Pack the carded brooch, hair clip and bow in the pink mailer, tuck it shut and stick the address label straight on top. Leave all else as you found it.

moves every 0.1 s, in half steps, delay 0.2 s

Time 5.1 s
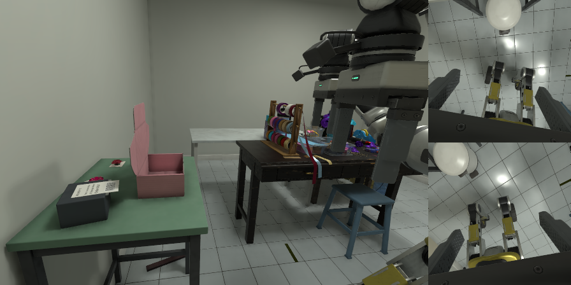C515 R577528385500600500517500599110e617486443 L552528317500600500517500599110e585486254

hold
R500494500 L500494500
R500482500e500482500 L500482500e500482500
R500466500e500464500 L500466500e500464500
R500456500e500456500 L500454500e500456500
R500450500e500456498 L500450500e500456502
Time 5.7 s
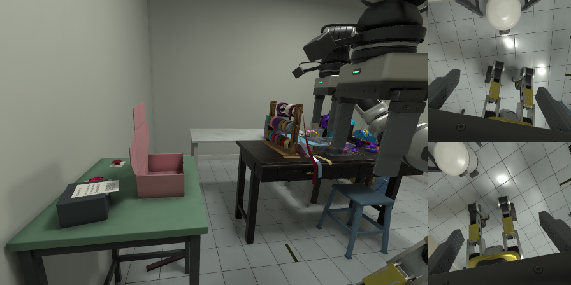C515 R577525385500600500517500599110e617485443 L552525317500600500517500599110e586485254

R500452500e500458498 L500454500e500458502
R500458500e500460500 L500458500e500460500
R500462500e500460500 L500460500e500460500
R500468500e500462502 L500468500e500462498
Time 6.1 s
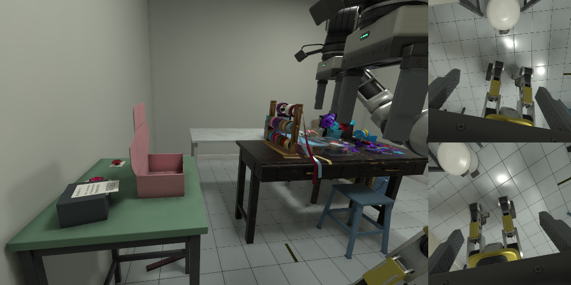C515 R577514385500600500517500599110e617475443 L552514317500600500517500599110e586475254

R500482500e498472502 L500484500e499472496
L500496500
hold
hold
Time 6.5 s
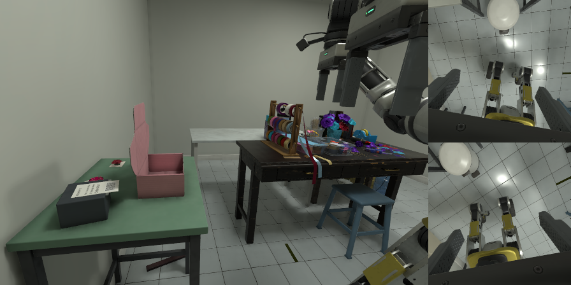C515 R577509385500600500517500599110e617467443 L552509317500600500517500599110e586467254

hold
hold
B500500498
B501500491
B503500482
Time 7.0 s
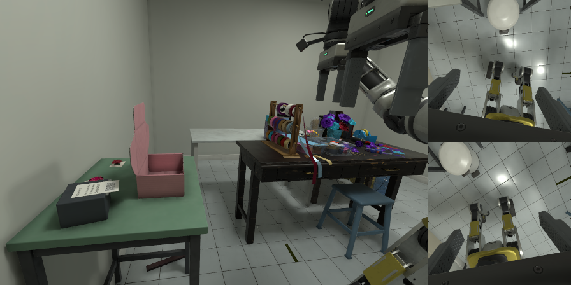C515 R577509385500600500517500599110e617467443 L552509317500600500517500599110e585467254

B504500473
L498500502 B505500464
B506500457
R501500502 B508500450
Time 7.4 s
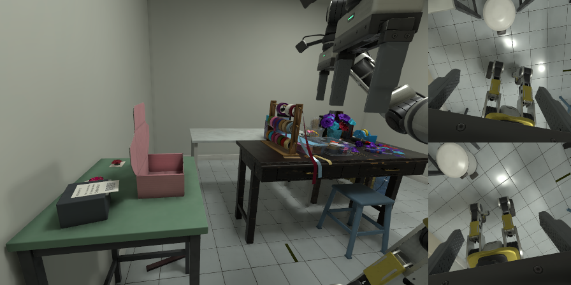C515 R578509390500600500523500597110e621467445 L550509323500600500523500597110e580467258

R501500502 B509499443
B509499436
L501500502 B509499431
B510499428
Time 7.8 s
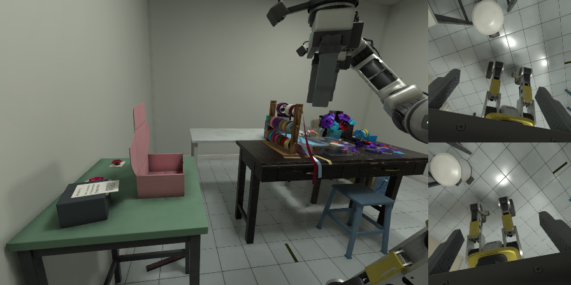C515 R584509402500600500539500592110e634467449 L545509341500600500539500592110e565467270

B511499425
B512500422
B512500421
B511499421
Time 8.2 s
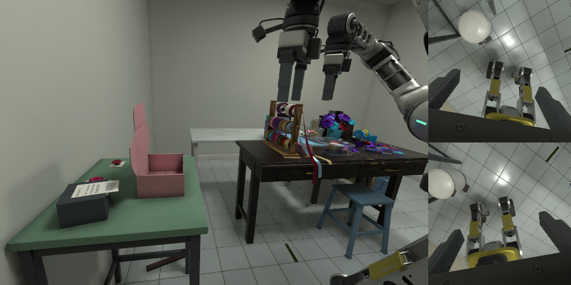C515 R595509417500600500559500581110e654467451 L543509367500600500559500581110e547467292

B511499421
R503500500 B511499422
B511499426
L500500500 B510499430
